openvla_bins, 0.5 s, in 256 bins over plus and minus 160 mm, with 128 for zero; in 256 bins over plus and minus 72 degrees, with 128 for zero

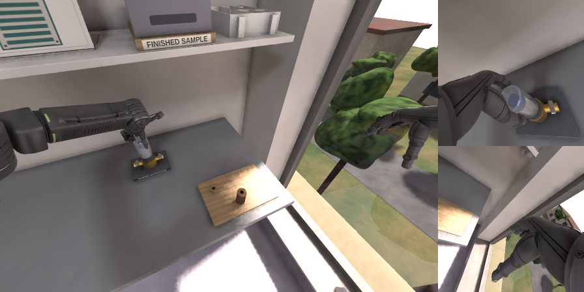R 360 0 359, 0 72 69, -6 -69 72, 81, tips 13 -10 103, 18 89 104, 3 90 105, -11 90 102, -24 88 86. L -308 -14 663, 1 73 69, 77 43 -47, 57, tips 12 -4 105, 20 -74 105, 5 -74 105, -9 -33 55, -18 -33 50. Base. Camera 1412, 0 -72 -69

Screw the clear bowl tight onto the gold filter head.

129 128 128 128 128 128 255 128 128 128 128 128 128 128 128 128 128 128 128 128 128 128 129 127 128 128 110 112 145 128 124 128 128 134 128 128 133 128 128 128 128 128 128 128 128 128 128
